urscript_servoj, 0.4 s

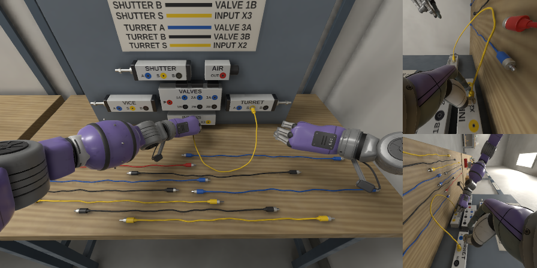R joints 38 71 -27 114 117 -22 -111, 520 -228 172, 82 15 -55, -4 98 21, 9, tips 15 30 124, 15 64 125, 6 43 74, -10 40 66. L joints 90 27 -96 63 41 8 -25, 691 32 51, 83 -11 -55, 0 98 -20, 0, tips 15 -38 124, 16 -60 126, 7 -45 63, -10 -43 56. Torso joints 440. Base. Head 0 45. Camera 163 0 527, 71 0 -70, 0 -100 0
servoj([0.6596, 1.2455, -0.4628, 1.9826, 2.0376, -0.3847, -1.9308]) # right
rq_move(232) # right
set_thumb([0.015, 0.030, 0.124]) # right
set_index([0.015, 0.064, 0.125]) # right
set_middle([0.006, 0.043, 0.074]) # right
set_ring([-0.010, 0.040, 0.066]) # right
servoj([1.5693, 0.4640, -1.6763, 1.1058, 0.7092, 0.1318, -0.4293]) # left
rq_move(255) # left
set_thumb([0.015, -0.038, 0.124]) # left
set_index([0.016, -0.060, 0.126]) # left
set_middle([0.007, -0.045, 0.063]) # left
set_ring([-0.010, -0.043, 0.056]) # left
set_torso([0.440])
set_base([0.000, 0.000, 0.0000])
set_head([-0.0002, 0.7797])

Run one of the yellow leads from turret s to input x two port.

servoj([0.6638, 1.2435, -0.4659, 1.9804, 2.0344, -0.3867, -1.9276]) # right
rq_move(231) # right
servoj([1.6001, 0.4365, -1.7296, 1.0445, 0.7140, 0.1713, -0.3875]) # left
set_thumb([0.019, -0.068, 0.110]) # left
set_index([0.021, -0.030, 0.110]) # left
set_middle([0.007, -0.045, 0.064]) # left
